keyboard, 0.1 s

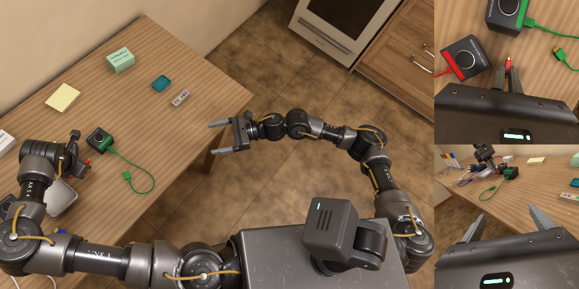R 149 1075 554, -93 34 -11, -11 0 99, 92. L -273 1131 449, 18 94 29, 85 0 -52, 9. Camera 1172, 13 89 44, 99 -15 0

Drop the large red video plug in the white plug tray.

L> a5 r6 s4 i1 q4 x9
